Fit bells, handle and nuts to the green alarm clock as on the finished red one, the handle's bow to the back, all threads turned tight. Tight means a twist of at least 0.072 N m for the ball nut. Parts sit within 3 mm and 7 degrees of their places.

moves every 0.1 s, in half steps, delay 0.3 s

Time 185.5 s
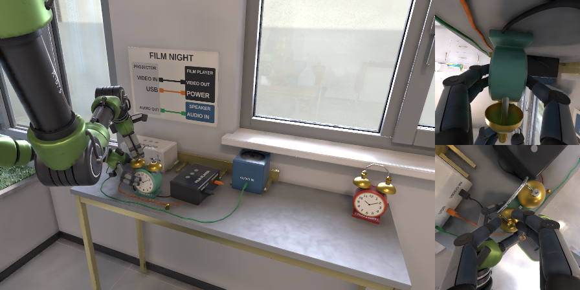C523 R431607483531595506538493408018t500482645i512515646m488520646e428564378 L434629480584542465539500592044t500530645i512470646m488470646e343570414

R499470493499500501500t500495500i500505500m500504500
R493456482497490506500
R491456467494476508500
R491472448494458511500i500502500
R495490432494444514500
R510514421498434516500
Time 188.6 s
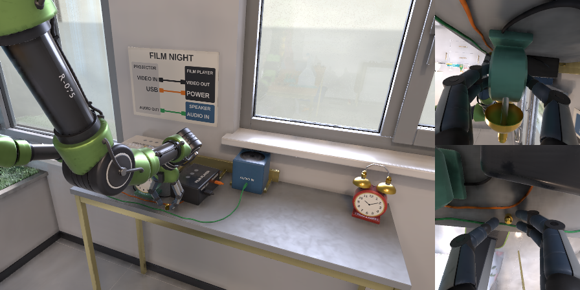C523 R460640454499600500598501482028t500477645i512522646m488522647e444565374 L434629480584542465539500592044t500530645i512470646m488470646e343570414

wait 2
R499500499t500504500i500496500m500495500
hold
Rt500504500i500496500m500495500
Rt500504500i500496500m500495500
Rt500504500i500496500m500495500
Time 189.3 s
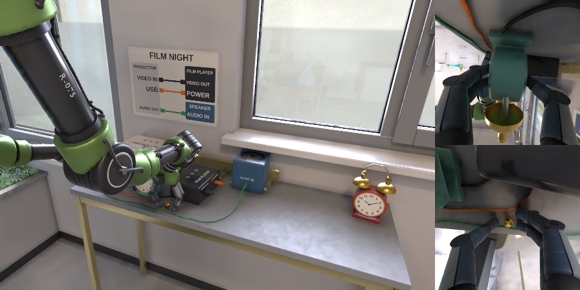C523 R460641454500600500598500482026t500478645i512521646m488521647e444565374 L434629480584542465539500592044t500530645i512470646m488470646e343570414

Rt500504500i500496500m500495500
Rt500504500i500496500m500495500
Rt500504500i500496500m500495500
Rt500504500i500496500m500495500
Rt500504500i500495500m500495500
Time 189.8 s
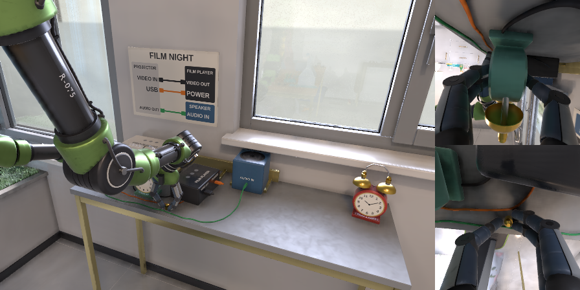C523 R460641454500600500598500482013t500484645i512515646m488514647e444565374 L434629480584542465539500592044t500530645i512470646m488470646e343570414

Rt500501500i500499500m500499500
Rt500503499i500498499m500497499
Rt500507497i500496498m500495497
Rt500508496i500495497m500494497
Ri500494498m500493498
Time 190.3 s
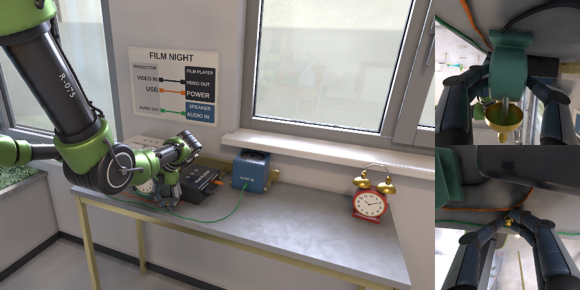C523 R460641454500600500598500482006t500488646i512511647m488510647e444565374 L434629480584542465539500592044t500530645i512470646m488470646e343570414

Rt500507497
R500492500m500493498
R500480500
R500466500
R499458499
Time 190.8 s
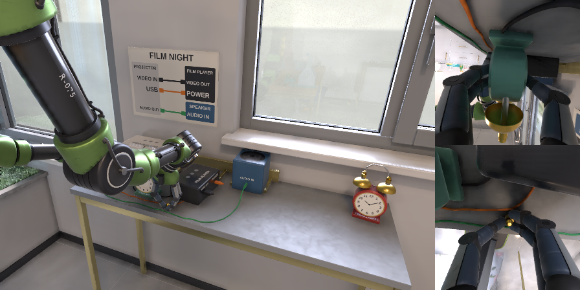C523 R460641454500600500598500482003t500489645i512510646m488509647e444565374 L434629480584542465539500592044t500530645i512470646m488470646e343570414

R500462500
hold
hold
R499498499
hold
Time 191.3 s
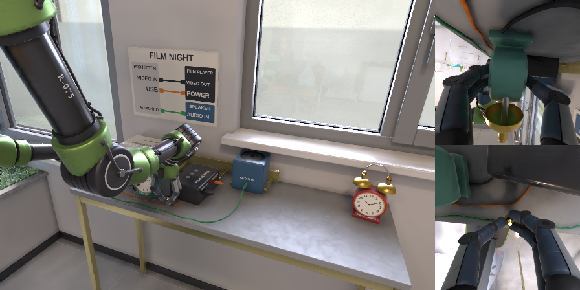C523 R460635454500600500598500482003t500489645i512510647m488509647e443565373 L434629480584542465539500592044t500530645i512470646m488470646e343570414

hold
R497476503
R493450507
R488414517499500499500
R481392524499502499500
R475374535499502496500
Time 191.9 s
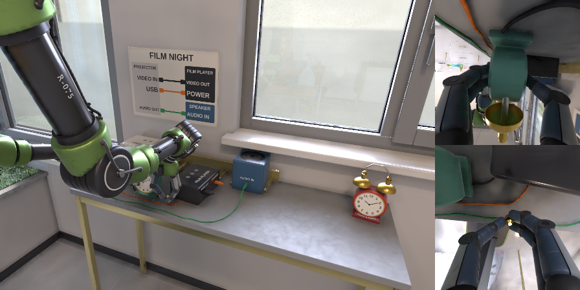C523 R460632454499600500598501482003t500489645i512510647m488509647e443565373 L434629480584542465539500592044t500530645i512470646m488470646e343570414

R468370542499504496500
R462372553497506494500
R455382560497506494500
R452406566497508494500
R455436563497506494500t500506498i500493497m500493497
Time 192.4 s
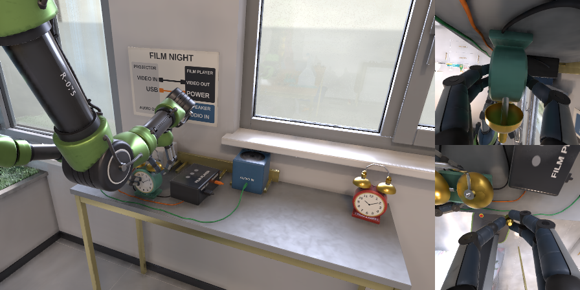C523 R455608461502600499598498480003t500489645i512510647m488509647e443564376 L434629480584542465539500592044t500530645i512470646m488470646e343570414

R467478546497506494500
R481508527
R491522508
R499520501
hold
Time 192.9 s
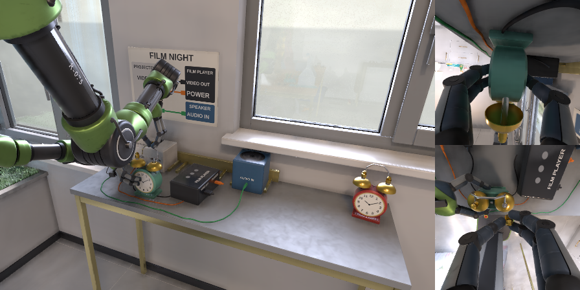C523 R447593473507600497597493476003t500489645i512510646m488508647e442559389 L434629480584542464539500592044t500530645i512470646m488470646e343570414

hold
hold
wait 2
R501516499500500503500
R503530500
R504538499497500503500
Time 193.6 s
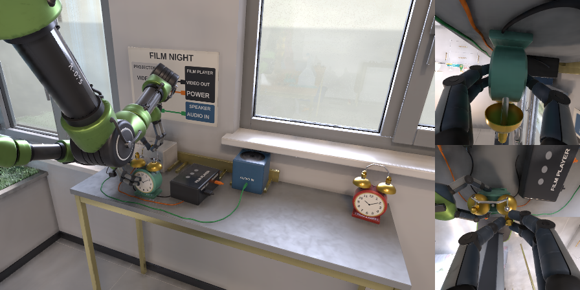C523 R446596474507600497597493475003t500489645i512510646m488508647e441559389 L434629480584542465539500592044t500530645i512470646m488470646e343570414

R503532500499500501500
R501522499
R500514500
hold
R499502499
